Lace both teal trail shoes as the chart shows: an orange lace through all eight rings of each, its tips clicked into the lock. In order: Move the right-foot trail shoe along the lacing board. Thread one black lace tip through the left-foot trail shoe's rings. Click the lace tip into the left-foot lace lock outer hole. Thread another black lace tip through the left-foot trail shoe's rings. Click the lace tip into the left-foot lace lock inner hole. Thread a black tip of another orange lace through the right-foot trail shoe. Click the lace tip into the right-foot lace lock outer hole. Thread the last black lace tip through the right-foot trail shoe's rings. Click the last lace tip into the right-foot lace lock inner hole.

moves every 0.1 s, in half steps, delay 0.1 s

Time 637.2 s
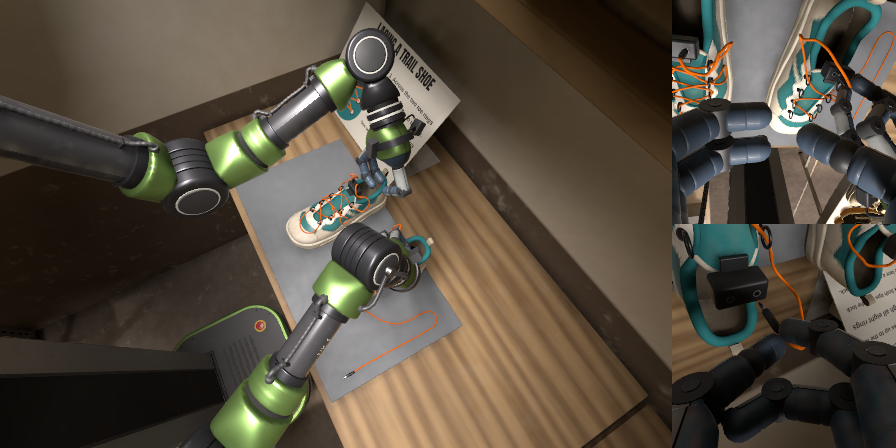C565 R533652309523573564444456570000t500492645i512506645m488479597e459620219 L523634331500597476554480418014t500516629i512484631m488485631e439609322

R496504497
hold
hold
hold
R497500499501500502500
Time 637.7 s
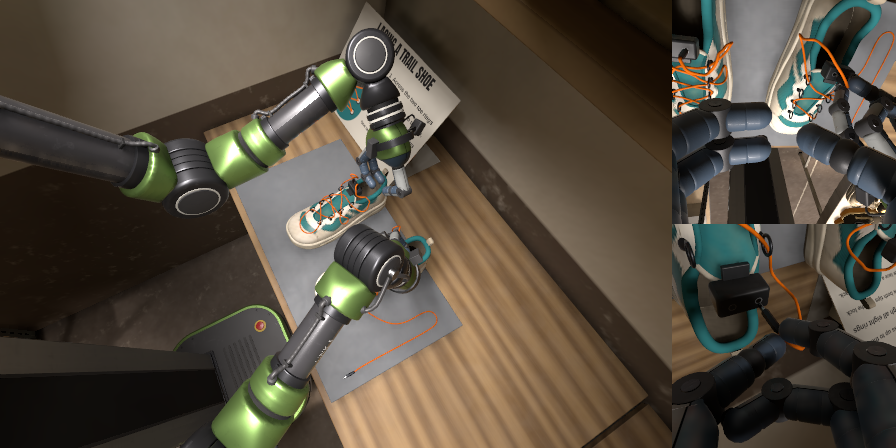C565 R532652309521574564445454570000t500492645i512506645m488479597e459620219 L523634331500597476554480418014t500516629i512484631m488485631e439609322

R496500497504500503500
hold
hold
R499498498
hold
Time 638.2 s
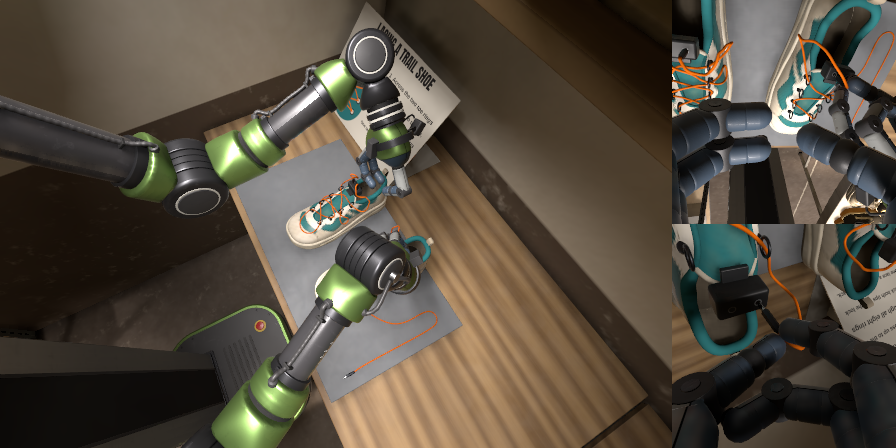C565 R532653309520573565446452569000t500492645i512506645m488479597e459620218 L523634331500597476554480418014t500516629i512484631m488485631e439609322

hold
R499500498
R499502498
R499504498
hold
R497504499
hold
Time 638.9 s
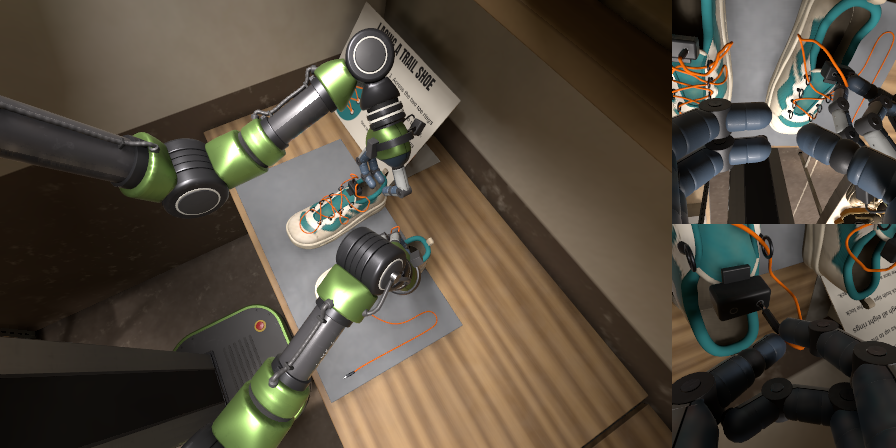C565 R532653309520573565446452569000t500492645i512506645m488479597e459620218 L523634331500597476554480418014t500516629i512484631m488485631e439609322

hold
hold
R497500499492500493500
R496498500483500484500
R495498503477500476500i500498499
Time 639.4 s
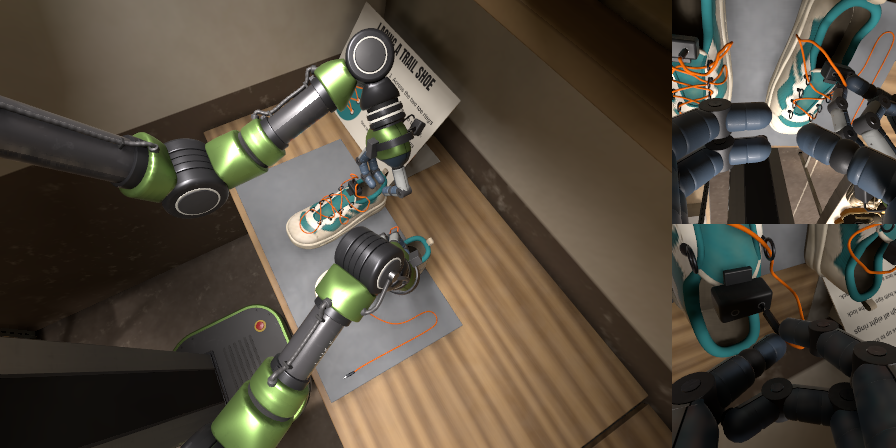C565 R532654309521574564445455570000t500493645i512506645m488479597e459620218 L523634331500597476554480418014t500516629i512484631m488485631e439609322

R493498503476500474500i500497498
R494498505476500474500i500496498
R495498503476500474500t500500499i500495498
R495498503476500474500t500499499
R495500503476500474500i500495498
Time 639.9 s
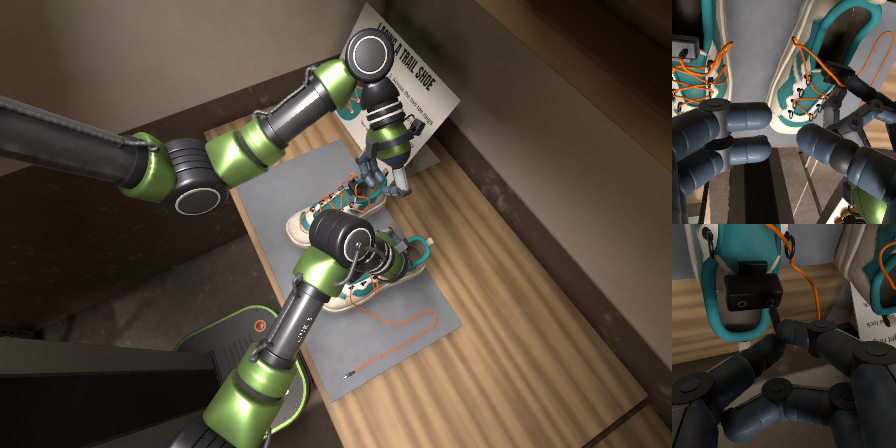C565 R531653310537579549438482577000t500492645i512504644m488479597e457620222 L522634331500597476554480418014t500516629i512484631m488485631e439609322

R493500503476500474500
R493500503475500472500t500501500i500498499
R493500503475500472500t500502500i500499500
R495500503476500474500i500501501
R495500503476500474500i500503501
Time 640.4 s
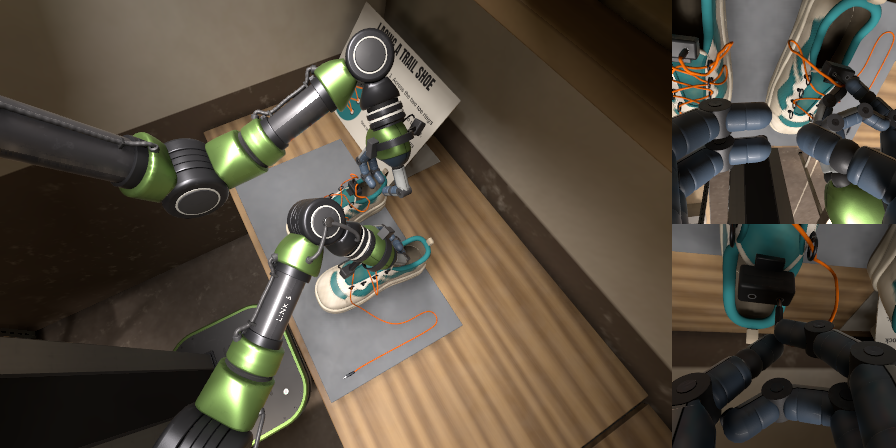C565 R531654310552578536437506578000t500491645i512503644m488479597e456619224 L522634331500597476554480418014t500516629i512484631m488485631e439609322

R495502503476500474500i500504501
R495502503476500474500
R495502503476500474500
R495502503476500474500
R495502503479500475500i500499500
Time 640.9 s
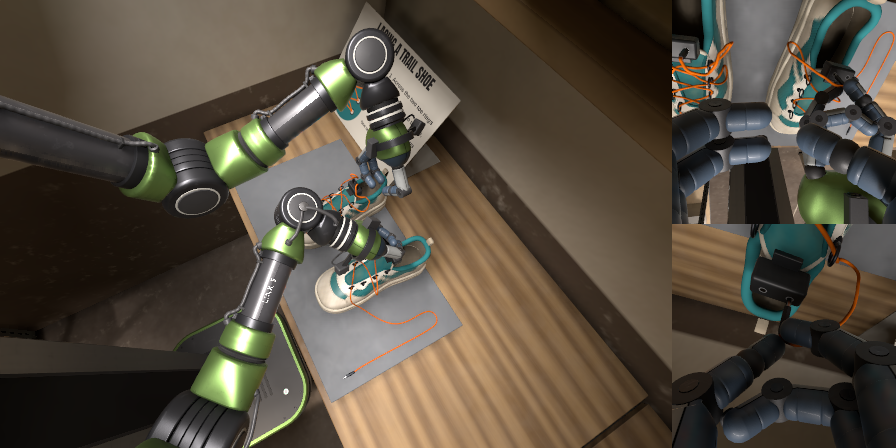C565 R530654311567571521441534574000t500492645i512507645m488479597e455618230 L522634331500597476554480418014t500516629i512484631m488485631e439609322

R496502500485500483500i500497499
Ri500496499
hold
hold
Ri500496499
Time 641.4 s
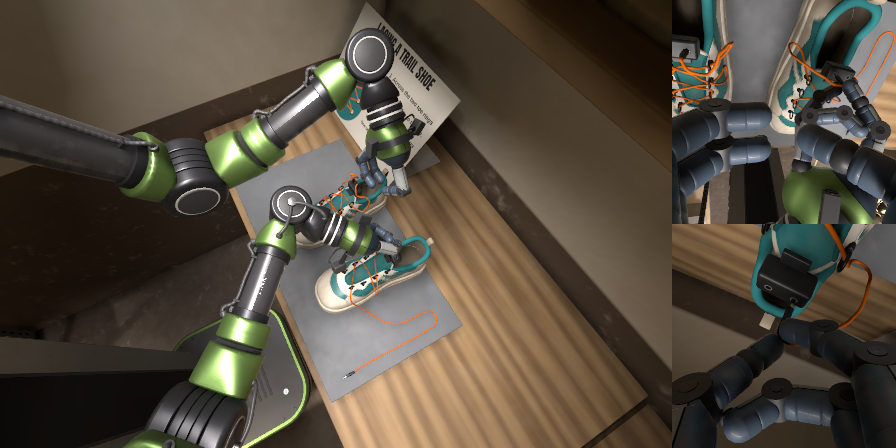C565 R530654311573567517444543571000t500491645i512506645m488479597e455617232 L522634331500597476554479418014t500516629i512484631m488485631e439609322

Ri500495499
R501500497i500495498
R501504497i500495498
R501506497
R500508496t500502499i500495497
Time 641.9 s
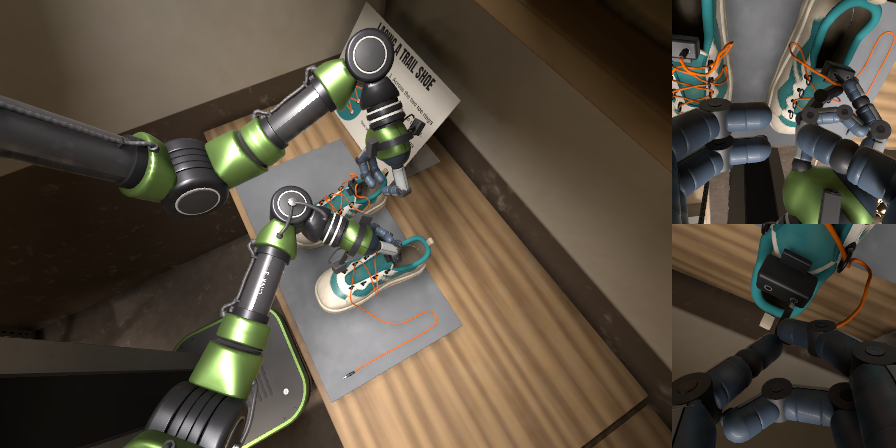C565 R530655311572567517444543571000t500490646i512504644m488479597e455617232 L522634331500597476554479418014t500516629i512484631m488485631e439609322

R500508496t500503499i500496498
R500508496t500505498i500497498
R499508498t500507497i500499499
R499510498t500509496i500500501
R499510498i500501501
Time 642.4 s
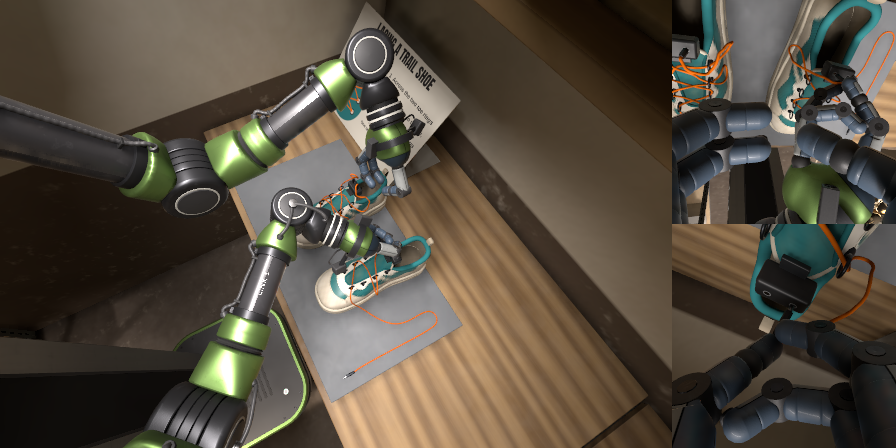C565 R530655311573567517444543571000t500491645i512504643m488479597e455617232 L522634331500597476554479418014t500516629i512484631m488485631e439609322

R500512496t500508497
R500512496i500499501
hold
hold
R502512495t500497502i500497498
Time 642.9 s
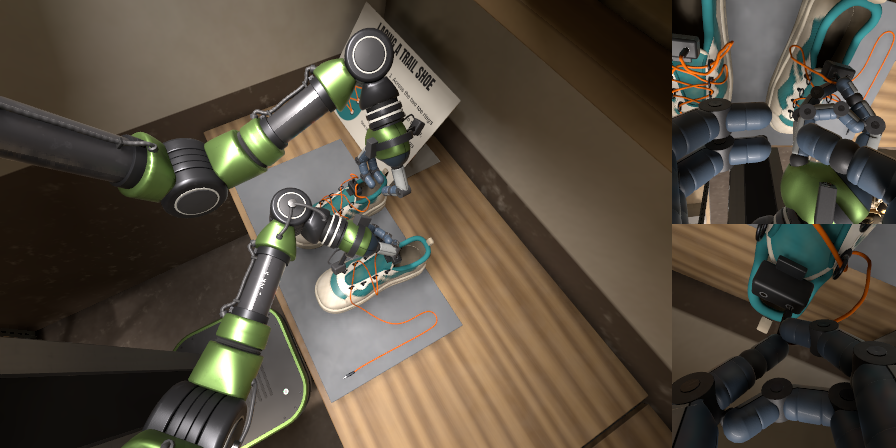C565 R530656311573566517444543571000t500494644i512506645m488479597e455617232 L522634331500597476554479418014t500516629i512484631m488485631e439609322

R502514495t500495503i500496498
R502516495t500494503
R501512497t500497501i500496498
Rt500501499
Rt500505498i500500499
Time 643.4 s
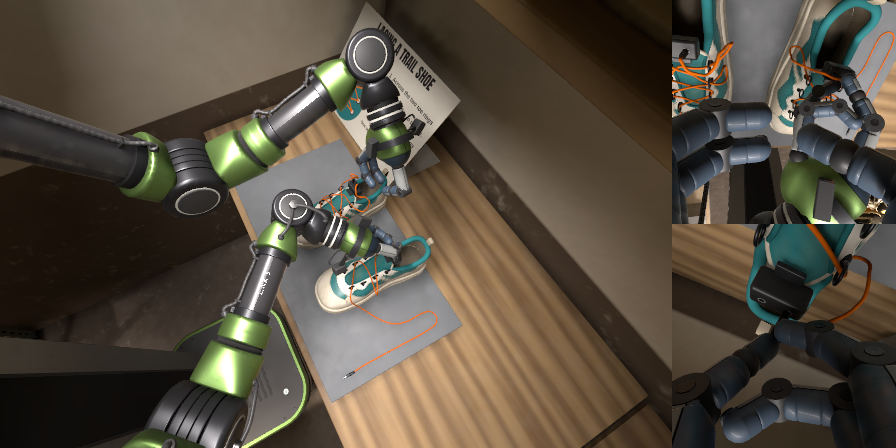C565 R530657311573566517444543571000t500488647i512502643m488479597e455617232 L522634331500597476554479418014t500516629i512484631m488485631e439609322

Rt500509496i500502501
Rt500509496i500505502
Rt500509496
Ri500503502
Rt500506498i500500501
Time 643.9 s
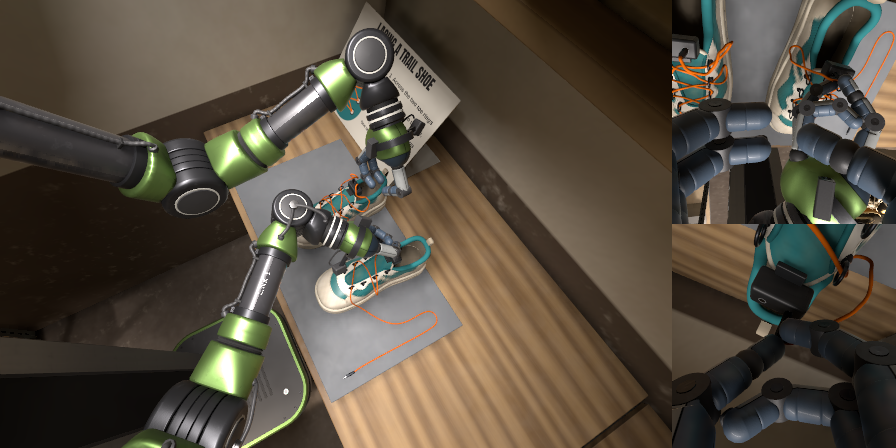C565 R530657311573566517444543571000t500493644i512507645m488479597e455617232 L522634331500597476554480418014t500516629i512484631m488485631e439609322

Ri500497500
hold
R498506496
R498502496
R498498496
R498494496
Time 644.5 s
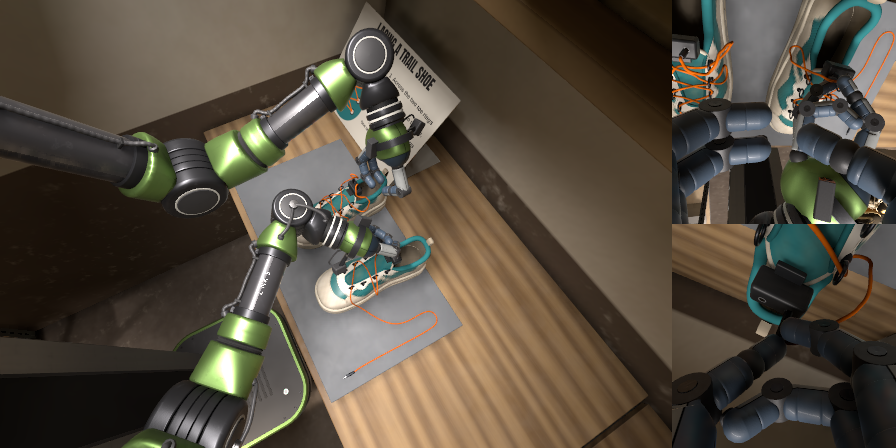C565 R530657311573567517444543571000t500493644i512507646m488479597e455617232 L522634331500597476554479418014t500516629i512484631m488485631e439609322

R498490496i500497498
R498488496i500496498
R498488496i500494497
hold
hold
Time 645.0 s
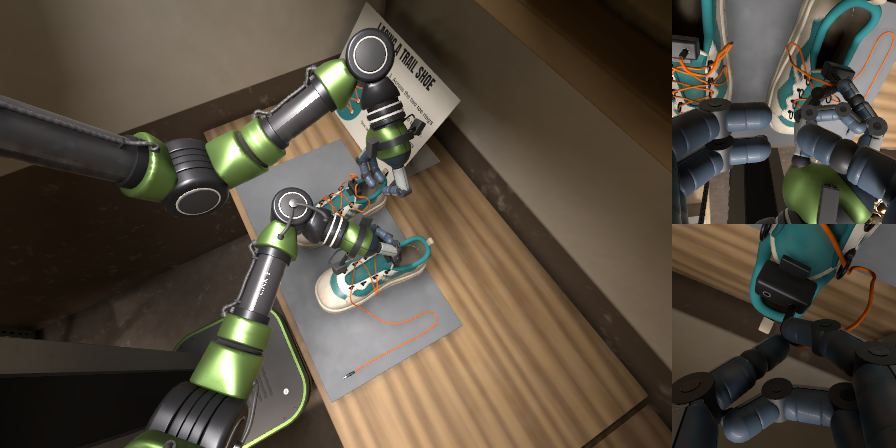C565 R530655311572567517444543571000t500495643i512507645m488479597e455617232 L523634331500597476554479418014t500516629i512484631m488485631e439610322

Ri500494497
Ri500494497
hold
Ri500494497
R499498498
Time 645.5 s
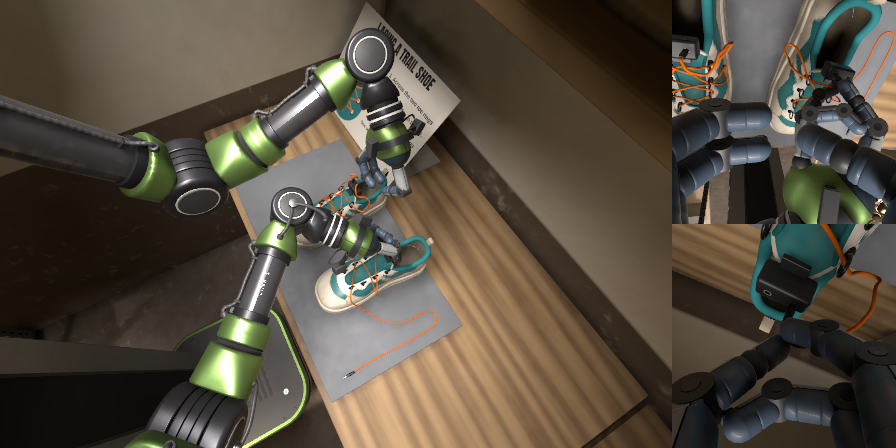C565 R530655311572567517444543571000t500495643i512506645m488479597e455617231 L522634331500597476554479418014t500516629i512484631m488485631e439609322

hold
R499496498
R499494498
R499492498
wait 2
Ri500496498
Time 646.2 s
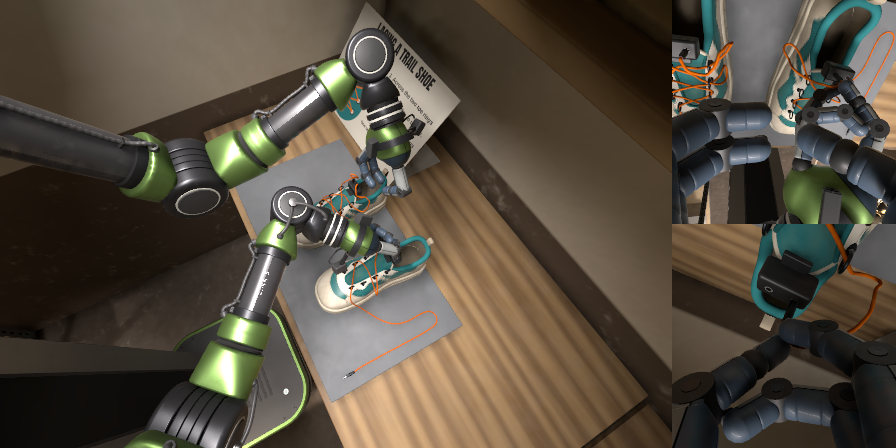C565 R530654311572567517444543571000t500496643i512505644m488479597e455617232 L522634331500597476554480418014t500516629i512484631m488485631e439609322

Ri500498499
Rt500498501i500501501
Rt500495501i500504501
hold
Rt500495500i500504500
Rt500495500i500504500
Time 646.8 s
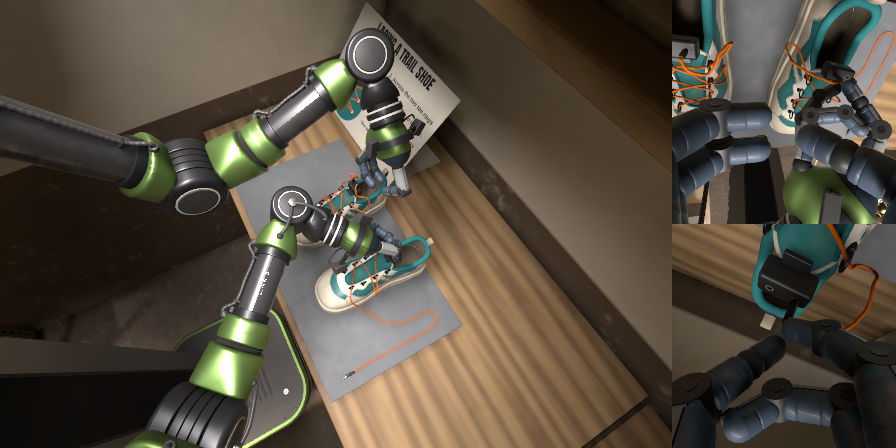C565 R530654311572567517444543571000t500491644i512508645m488479597e455617232 L522634331500597476554479418014t500516629i512484631m488485631e439609322

Rt500495501i500504501
Rt500494501i500505501
Rt500494501i500505501
Rt500494501i500505501
Rt500495501
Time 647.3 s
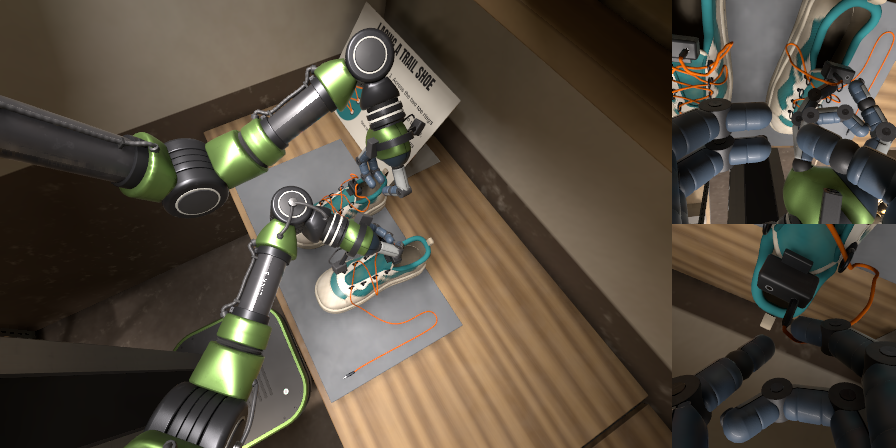C565 R530654311572567517444543571000t500484645i512514646m488479597e455617232 L522634331500597476554480418014t500516629i512484631m488485631e439609322

hold
hold
R494494496i500501500
R489488496
R487484495
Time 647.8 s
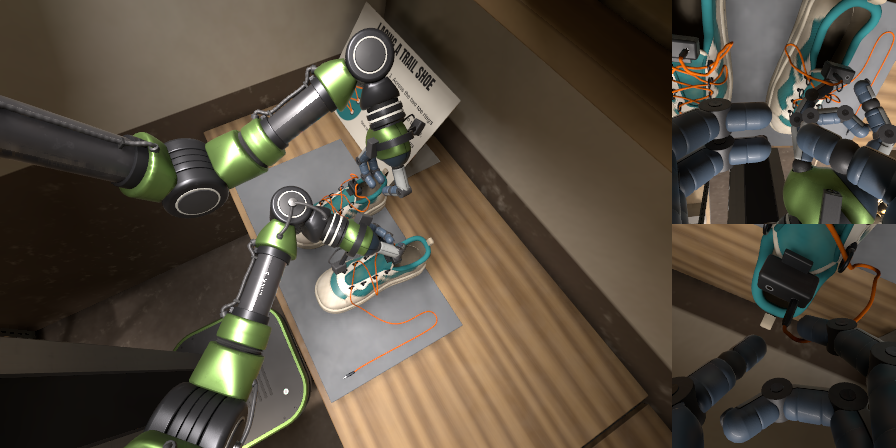C565 R529654311572567517444543571002t500479646i512517647m488479597e454617231 L523634331500597476554479418014t500516629i512484631m488485631e439609322

R486482494
R483480493
R481476493
R479472493
R477470493
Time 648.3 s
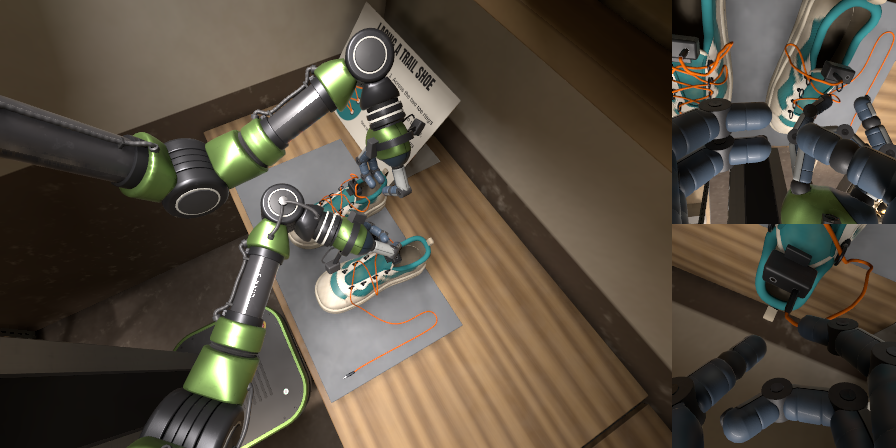C565 R526650310572567517444543571002t500479646i512518647m488479597e453618230 L522634331500597476554479418014t500516629i512484631m488485631e439609322

R474464492
R472460492
R472452492
R472450492
R480462494
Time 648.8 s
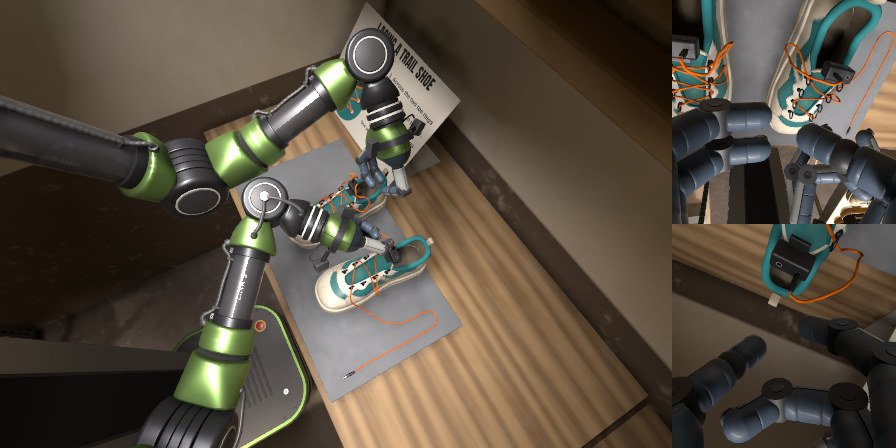C565 R520641309572567517444543571002t500479646i512518647m488479597e451619228 L522634331500597476554479418014t500516629i512484631m488485631e439609322

R488480494
hold
hold
hold
R499498498t500482496i500517497m500529533
Rt500475501i500526501m500569549
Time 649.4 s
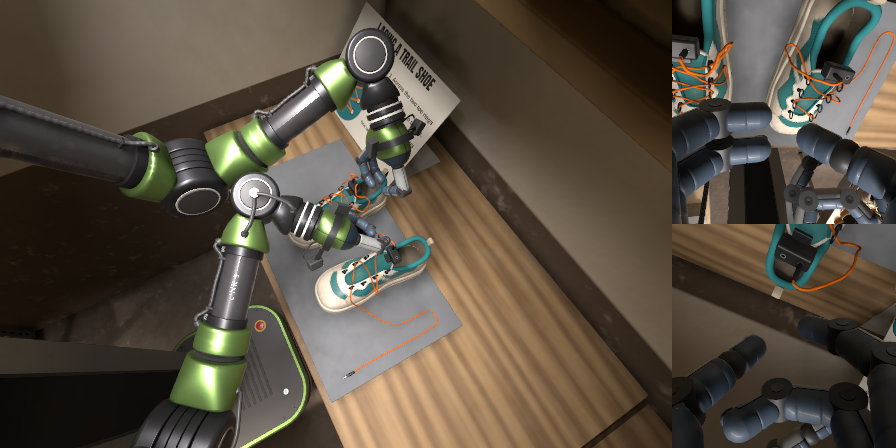C565 R519638308572567517444543571008t500476645i512520646m488481605e451619227 L523634331500597476554480418014t500516629i512484631m488485631e439609322

Rt500466501i500535501m500567543
Rt500466501i500533501m500559520
Rt500471500i500532500m500542503
Ri500521499
hold
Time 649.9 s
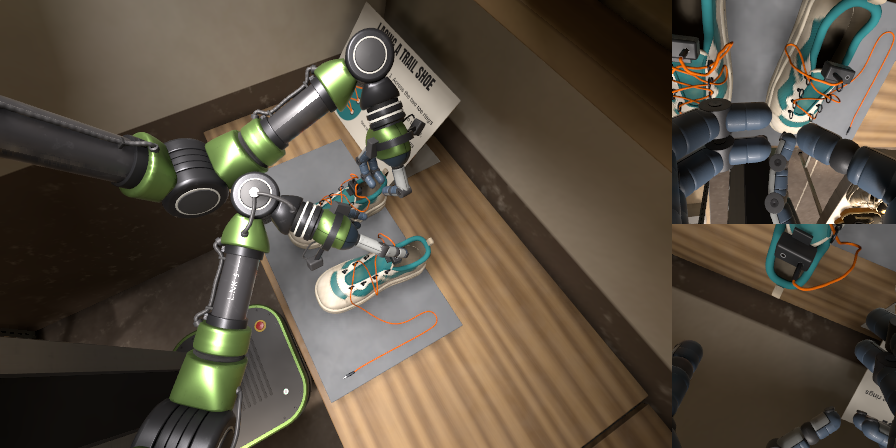C565 R519638308572567517444543571122t500429646i512570648m488566649e451619227 L522634331500597476554479418014t500516629i512484631m488485631e439609322

Rt500496499i500504499m500508498
hold
Lt500502506i500507502m500507502
Lm500512493
Lt500502506i500507502m500512493
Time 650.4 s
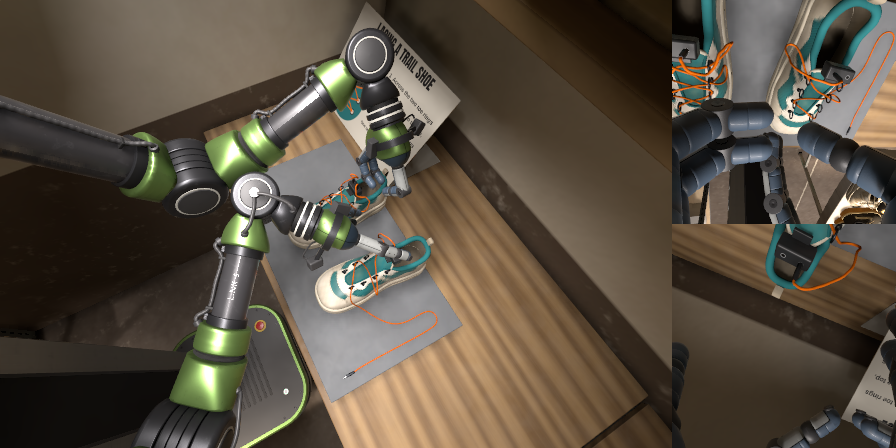C565 R519638308572567517444543571126t500425646i512574647m488574647e451619227 L522634331500597476554479418013t500517632i512487632m488488632e439609322

Lt500505506i500506502m500512492
Lt500506506i500503503m500510492
Lt500508505i500501503m500510491
Lt500508505i500499504m500509491
Lt500508505i500497504m500508490
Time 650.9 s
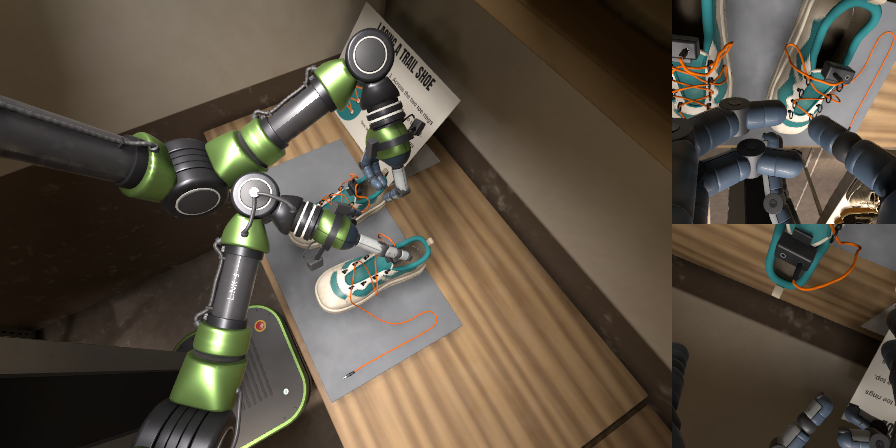C565 R519638308572567517444543571126t500425646i512574647m488574647e451619227 L522634331500597476554480418010t500527642i512492637m488507617e439609322

Lt500507504i500497504m500508490
Li500496504m500507490
Li500496504m500506491
Li500496504m500506492
Li500496504m500506493
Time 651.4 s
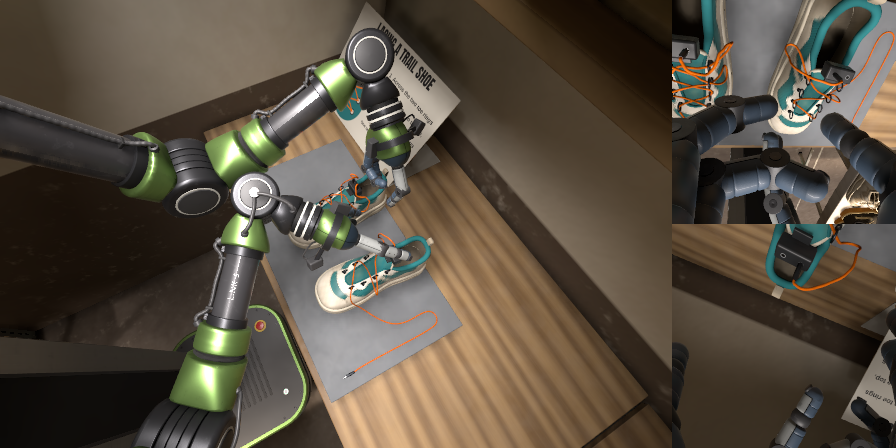C565 R519638308572567517444543571126t500425646i512574647m488574647e451619227 L522634331500597476554479418015t500534646i512487643m488516604e439609322

Li500496503m500505495
hold
hold
L501500497
hold
hold
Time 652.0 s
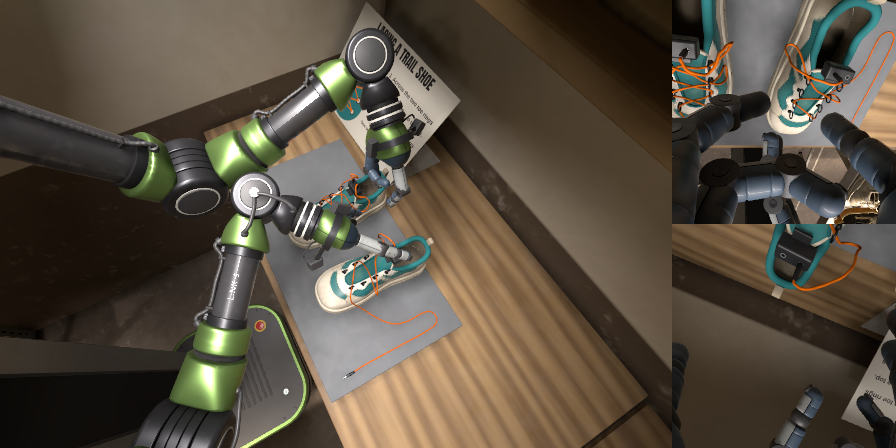C565 R519638308572567517444543571126t500425646i512574647m488574647e451619227 L523634331500597476554479418014t500534646i512483647m488522598e439609322

hold
R496506487516500501500t500504500i500496500m500496500 L493498503501500497500
R493512477530500503500t500512500i500488500m500488500 L488498508504498494500
R492518464543502506500t500512500 L484498512503498492500
R491518462546504507500t500511499i500490499m500490499 L484498512504498489500
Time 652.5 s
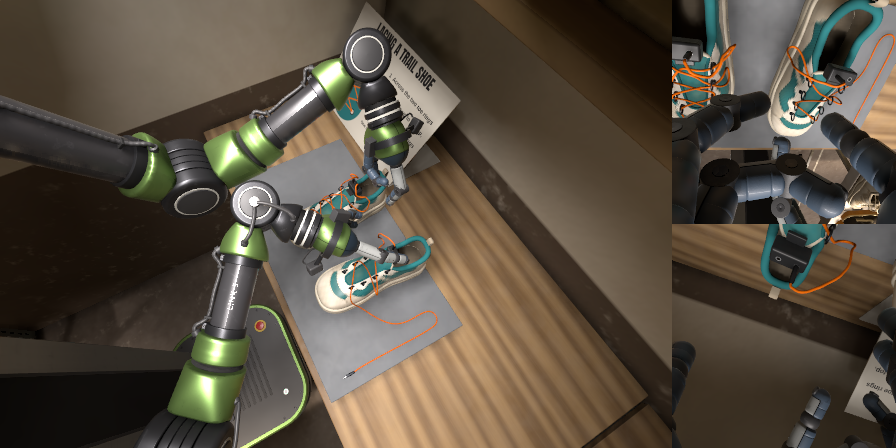C565 R519640307572566524444535575116t500433646i512565647m488566647e450620224 L522635332502597477554479418014t500534646i512483647m488522598e438610322

R491520462546506509500t500511499i500489499m500490499 L482498513502498490500
R491522462545506510500t500511500i500489500m500489500 L483498515505498491500
R491522462545508511500t500512500i500488500m500488500 L484498517505498491500
R491522462544510512500t500513497i500487497m500487498 L484500517505498491500
R491522462544512512500t500512493i500488493m500488494 L482500518503498492500
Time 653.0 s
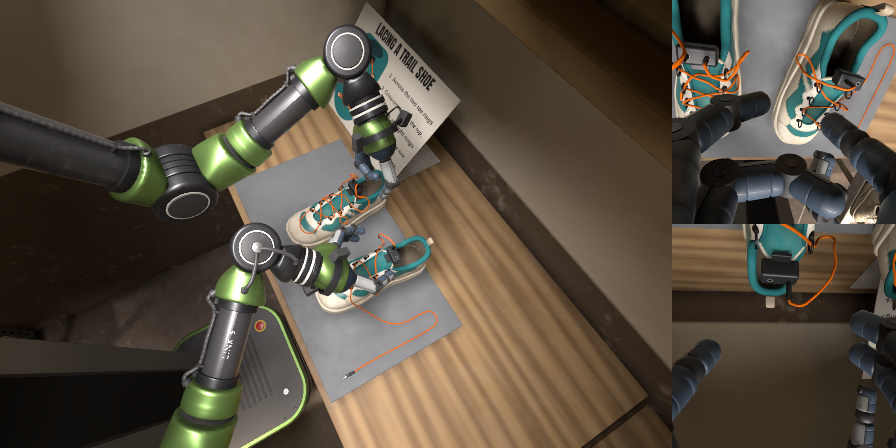C565 R517644299569559543447500585077t500452645i512547646m488547646e447622206 L518634336510597480553477419014t500534646i512483647m488522598e433613321

R489522463542512513500t500513486i500487486m500487487 L482498518503498492500
R489522463542514513500t500512487i500488487m500488486 L481498516503498492500
R490520465541516516500t500511491i500489491m500489490 L481498516505496491500
R490522465541518516500t500511496i500489496m500490495 L482498518505496491500
R490520465539520517500t500510499i500490499m500490499 L482500518505498491500
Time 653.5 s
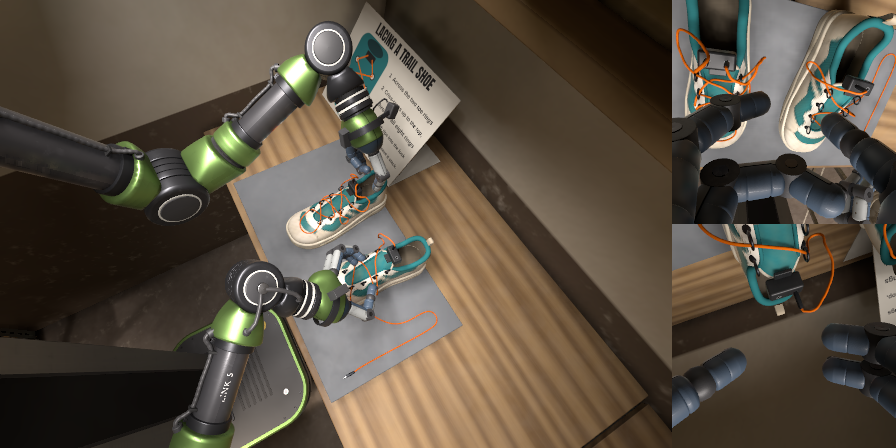C565 R515649292568552552456472585042t500470630i512529631m488529631e444622197 L515634340516597482554476419014t500534646i512483647m488522598e429614321

R488522466539520517500t500512500i500488500m500488500 L480500518503498492500
R491520467537522518500t500502499i500499500m500498500 L480498518503498492500
R491520467537522518500t500507496i500495498m500495498 L480498518505496491500
R491520467536524518500t500502500i500499500m500498500 L481498520505496491500
R489520468535524517500t500507498i500494499m500495499 L479500521505496491500
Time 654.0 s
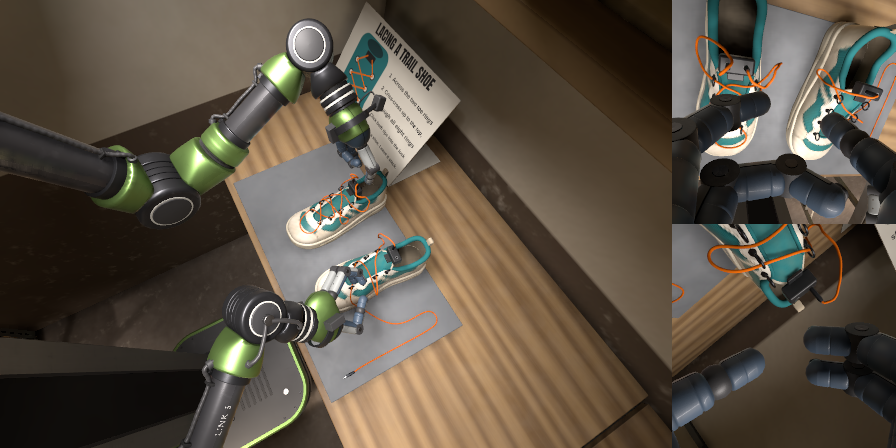C565 R513653285570545555475444579021t500481628i512519630m488519630e441621188 L512634344522596485554475419014t500534646i512483647m488522598e424616320

R490520469535526517500t500510495i500492497m500492497 L479498521505496491500
R490520469533526517500t500500501i500499500m500499500 L478500519505496491500
R490520469534528519500t500503499i500497499m500496499 L481498520505496493500
R490520469532528520500t500495504i500502502m500502502 L480498518504496494500
R490518469532528520500 L479500521504496494500
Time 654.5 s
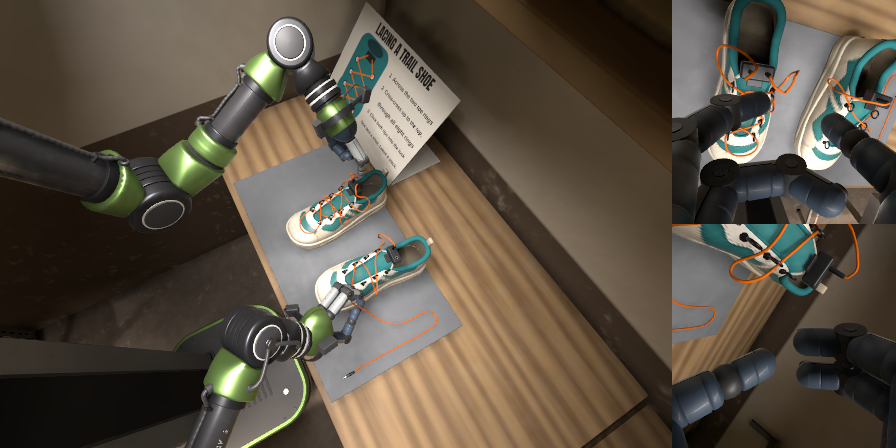C565 R511658278576541551501422563010t500487627i512513629m488514629e438620180 L507634349529595489555474420014t500534646i512483647m488522598e419618319

R491518471529530519500 L478500519504496494500
R489518472529530519500 L479498521505498493500
R490516474529530519500 L481498520505498493500
R489516472529530519500 L480500518505496493500
R491516471527532520500 L480500518505496493500
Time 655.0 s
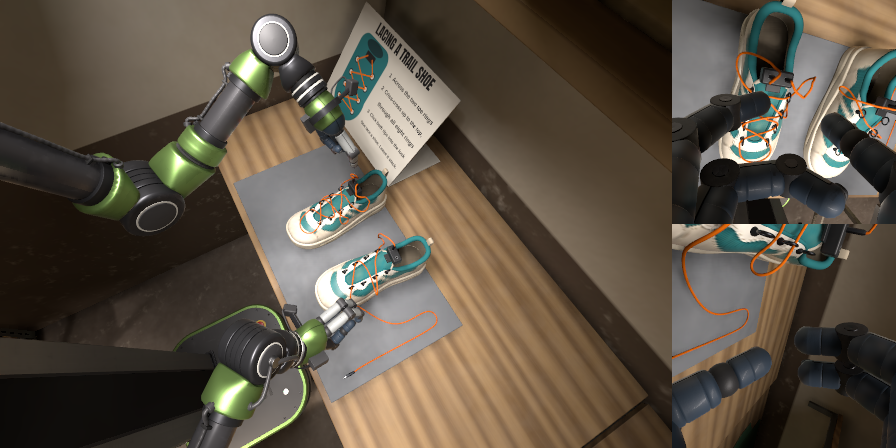C565 R510661273580542543522413544014t500484629i512515630m488515630e436619177 L504634354534594492555474421014t500534646i512483647m488522598e416619318

R491516473527532520500 L478498519505496493500
R491516473526534521500 L479498521504496494500
R491516473526534521500 L479500521504496494500
R492516475525534519500 L479500521504496494500
R492514475525534519500 L481498520505496493500
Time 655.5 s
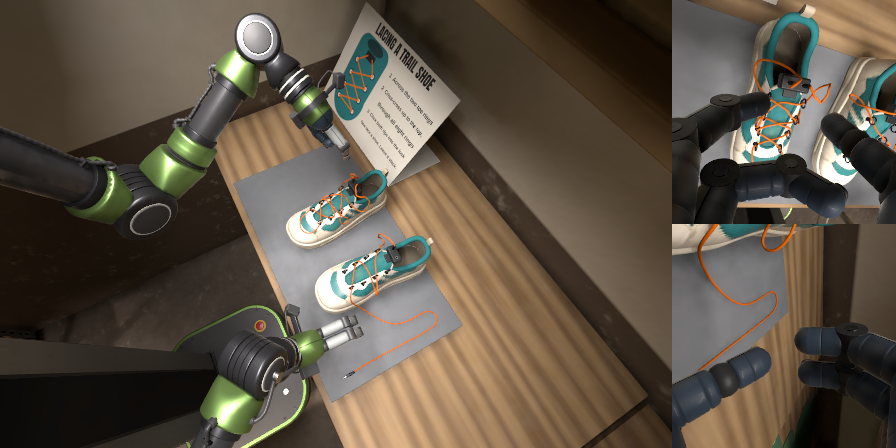C565 R508666266582548530545412515014t500484629i512515630m488515630e433618174 L499634359539592497556474422014t500534646i512483647m488522598e412620317

R492514475523534520500 L479498521505496493500
R491514478523534520500 L480498518505496493500
R491514478523536520500 L478500519504496494500
R493514477523536520500 L480500518505494496500
R493514477523536520500 L481498520505494496500
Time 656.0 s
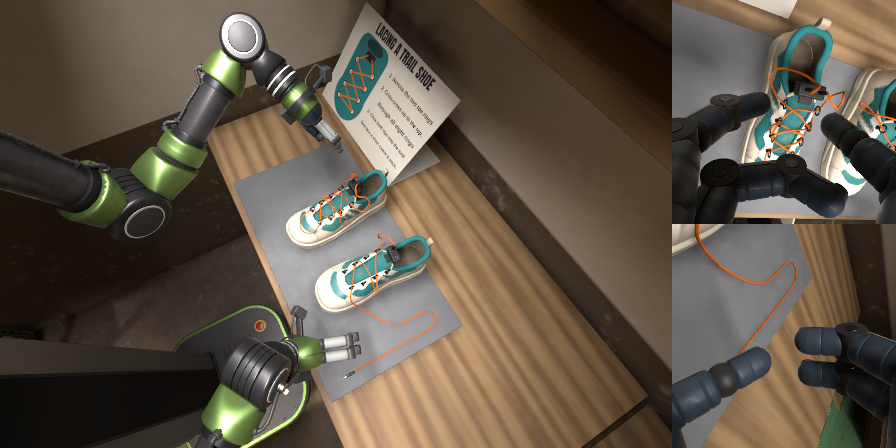C565 R507669262582555519557419490014t500484629i512515630m488515630e431617173 L496634363543590501557473422014t500534646i512483647m488522598e410620315

R493514477521536521500 L481498520506494495500
R493512477520536519500 L479498521505496493500
R494512478520536519500 L478500519505496493500
R494512478520538519500 L478500519505496496500
R494512478518538520500 L481500520505496496500
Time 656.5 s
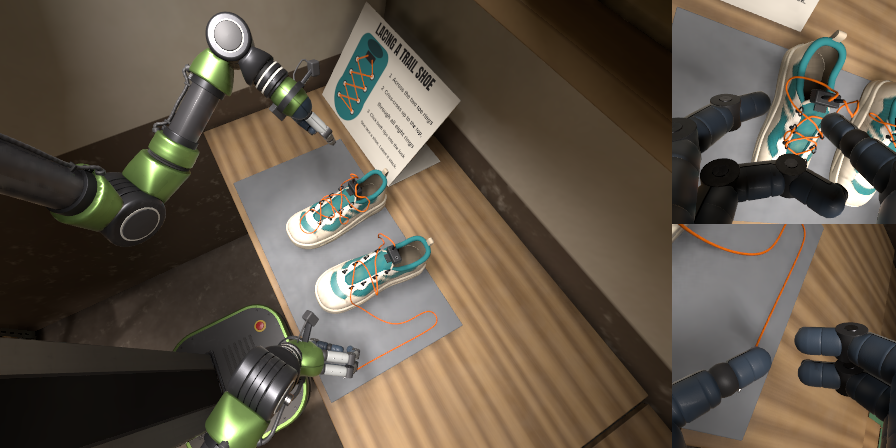C565 R505672257576564507562431462014t500484629i512515630m488515630e428616173 L492634368547588506559474424014t500534646i512483647m488522598e407621314

R494512478518538520500 L481498520505496496500
R494512478518538520500 L481498520505496496500
R494512478518538520500 L478498519506496495500
R494510478518538520500 L478498519506494495500
R495510480518538520500 L478498519506494495500
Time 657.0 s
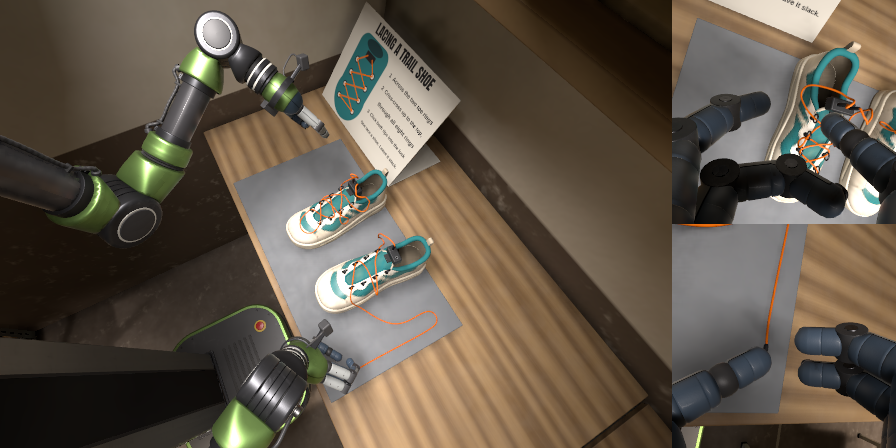C565 R504675252565576495555449434014t500484629i512515630m488515630e425616175 L488634373550586511560474425014t500534646i512483647m488522598e405621313

R495512480518538518500 L481498520505494496500
R496512482518538518500 L481500520505496496500
R496514482516538519500 L481500520505496496500
R497514484517540521500 L478500519505496496500
R498514486517540521500 L480498518506496495500
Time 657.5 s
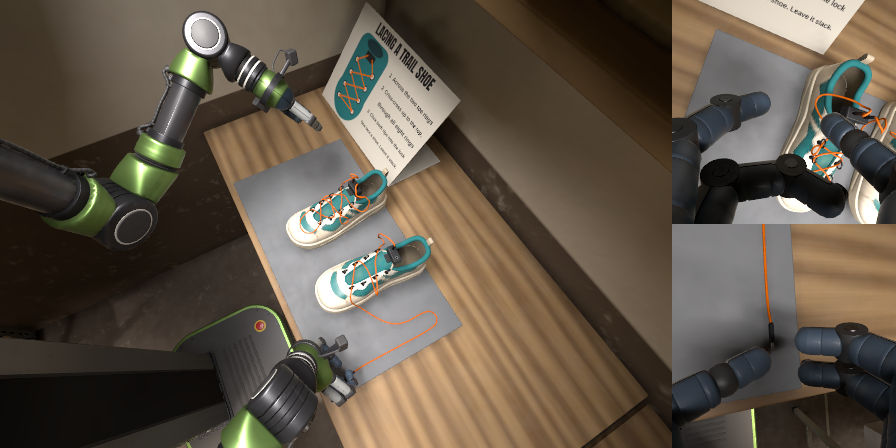C565 R503678248550586489539466415014t500484629i512515630m488515630e422616177 L484634378552584515562475426014t500534646i512483647m488522598e403622312

R498514487518540520500 L480498518506496495500
R498514487518538518500 L481498520507496497500
R499514489516538519500 L479500521505494497500
R499516489516538519500 L479500521505494497500
R500516491517538521500 L480502518505496496500
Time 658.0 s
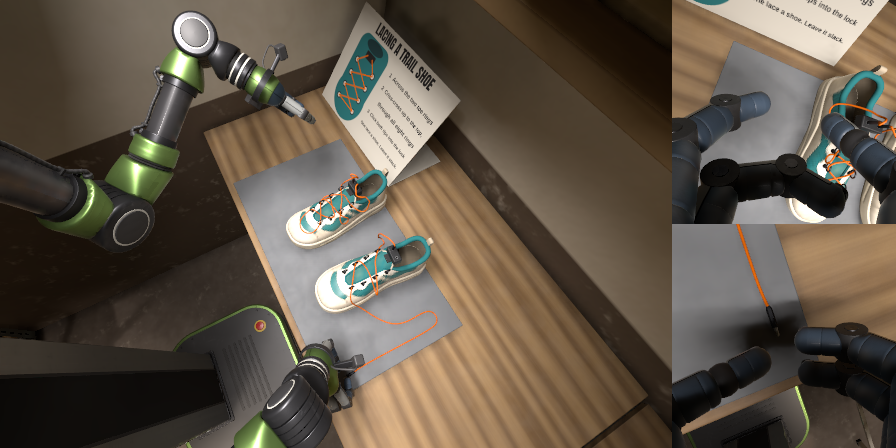C565 R503682246533593488517481403014t500484629i512515630m488515630e421617181 L480634382554582521564476427014t500534646i512483647m488522598e402622311

R498516492516536519500 L482502518505496496500
R500510496511526514500 L486500511
R498506496
hold
hold
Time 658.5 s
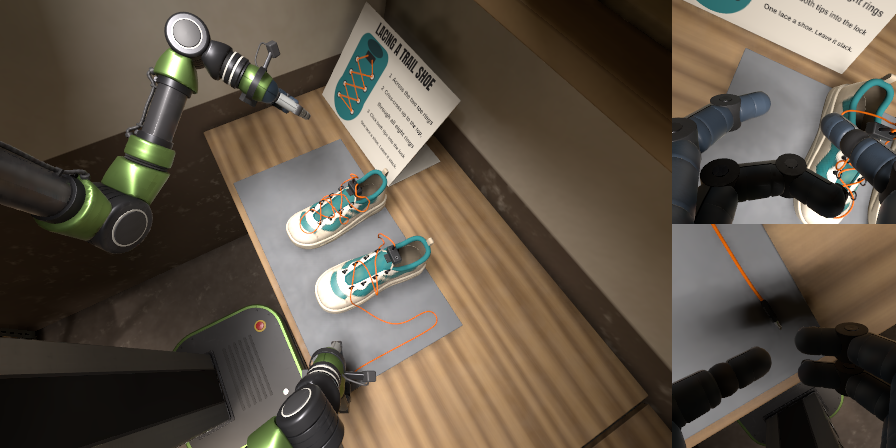C565 R502684245522597490501489401014t500484629i512515630m488515630e420617184 L477635385555580523565476428014t500534646i512483647m488522598e401622310

hold
R497506499505512506500 L493502508502500499500
R497512499510524515500 L487504515504498498500
R499518498514536520500 L485510519505498496500
R501520497515538522500 L487514515
R501520497515538522500 L491520509
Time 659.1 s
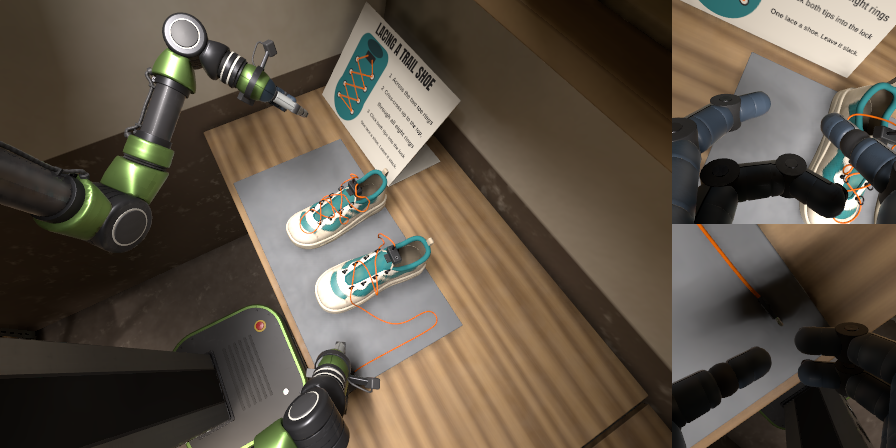C565 R502687245513599493488494401014t500484629i512515630m488515630e421618185 L476636388556579525565477428014t500534646i512483647m488522598e401622311

R501518497515536522500 L495522503
R501512497511526514500
R501506497
hold
hold
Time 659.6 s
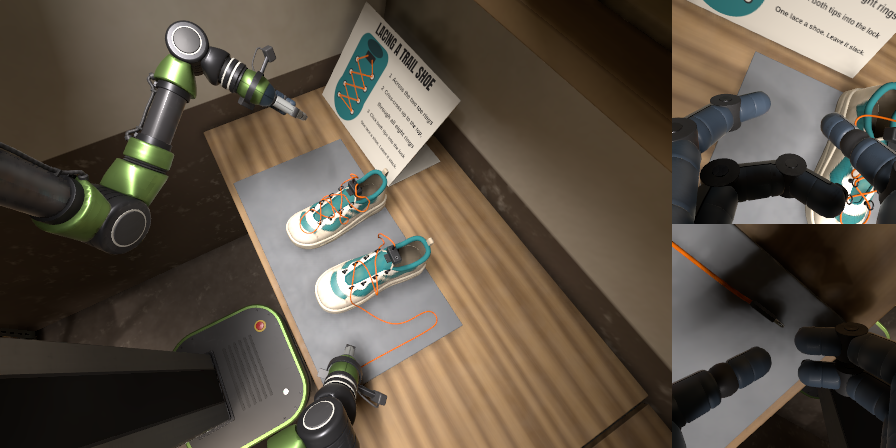C565 R502690245501600500468500405014t500484629i512515630m488515630e421618189 L475639388556579525565477428014t500534646i512483647m488522598e400622310

L497500499
R499500498
R504510503
R509520505501500502500
R514528506
R514528506
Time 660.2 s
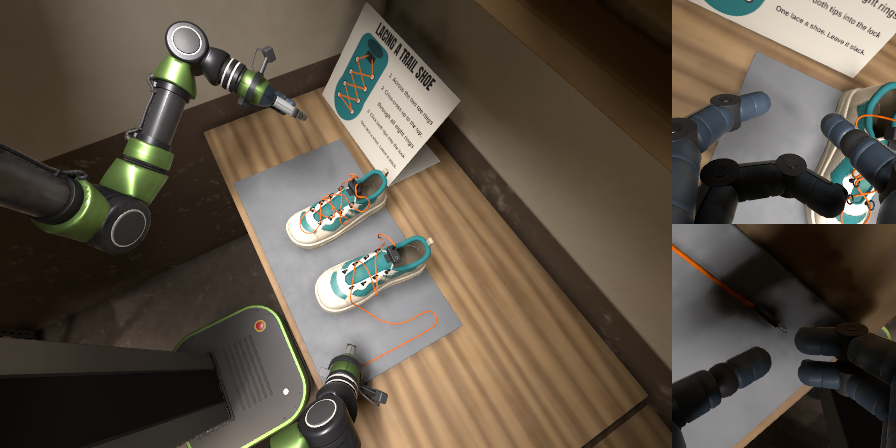C565 R503692246500600500469500405014t500484629i512515630m488515630e422619189 L475639389556579525565477428014t500534646i512483647m488522598e400622310

R509524505
R504518503
R499516498
R499514498
R499510498
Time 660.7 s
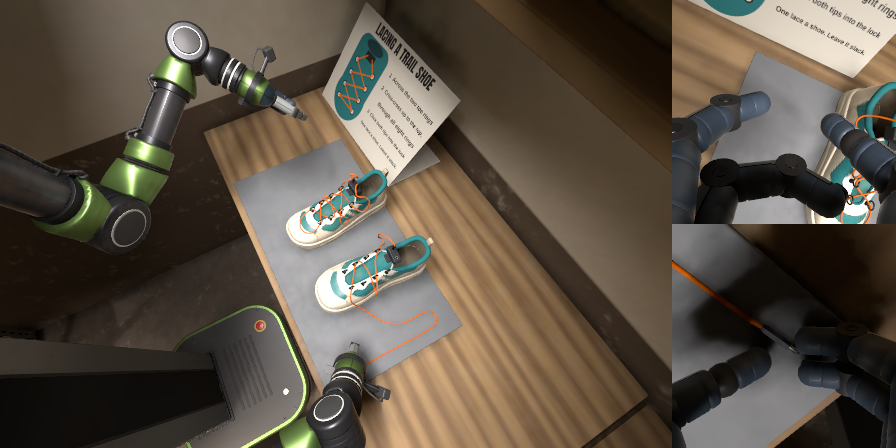C565 R505697246500600500469500405014t500484629i512515630m488515630e425620191 L475639389556579525565477428014t500534646i512483647m488522598e400622310

hold
hold
Rt500504500i500496500m500496500
hold
Rt500504500i500495500m500495500
Rt500504500i500495500m500495500
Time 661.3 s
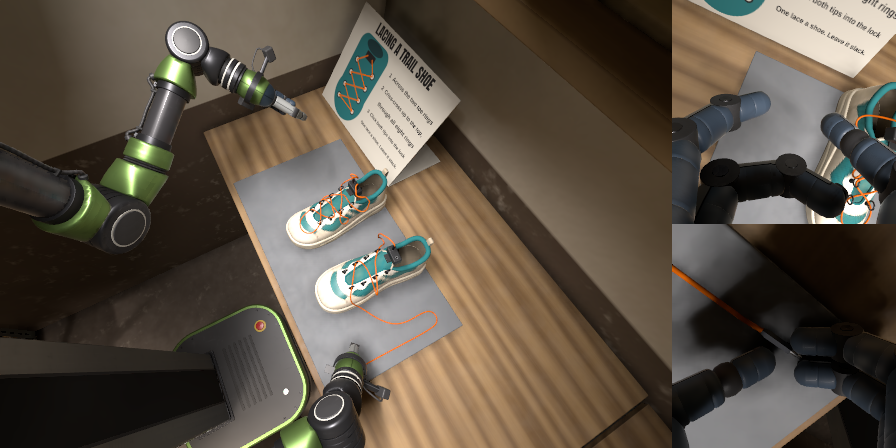C565 R505697247500600500469500405007t500487629i512511630m488512630e426620191 L475640389556579525565477428014t500534646i512483647m488522598e400622310

Rt500504500i500495500m500495500
Rt500504500i500495500m500495500
Rt500504501i500496500m500495500
Rt500504501i500497500
Rt500501500i500499500m500499500
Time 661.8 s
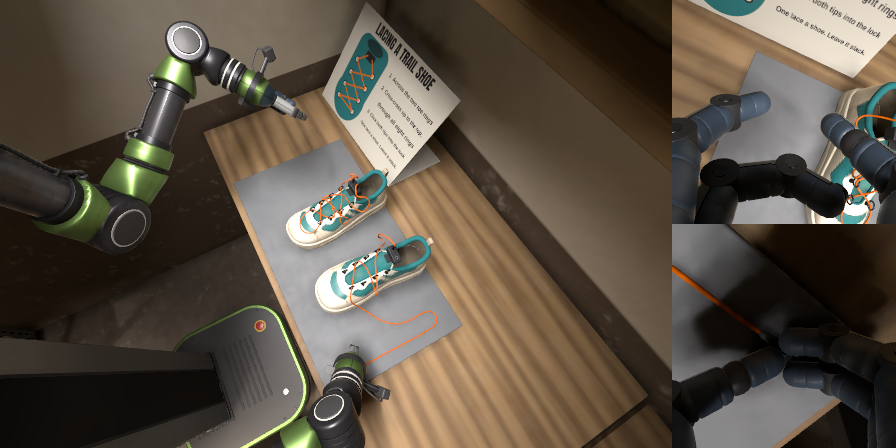C565 R505697247500600500468500405000t500492629i512506631m488505630e426620191 L475640389556579525565477428014t500534646i512483647m488522598e400622310

Rt500502498i500498498m500499499
Rt500503497i500496497m500498498
hold
R499500498t500504498i500495498m500497499
hold
